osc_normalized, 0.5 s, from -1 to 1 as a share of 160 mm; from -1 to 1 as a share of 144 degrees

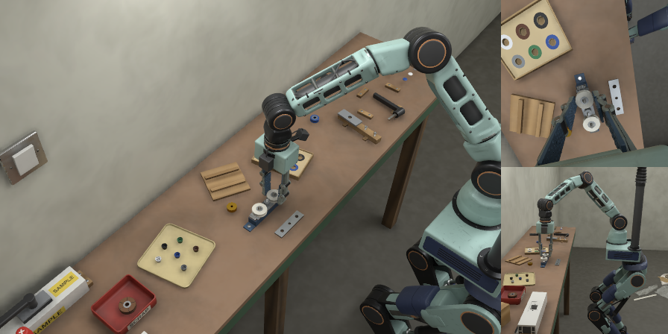R 452 339 49, 0 1 -100, -100 -7 0, 39. Base. Camera -171 1079 1186, 47 -49 -73, -72 -69 0

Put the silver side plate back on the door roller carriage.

[-0.004, -0.004, 0.001, -0.001, 0.001, 0.000, 0.29, 0.000, 0.000, 0.000]
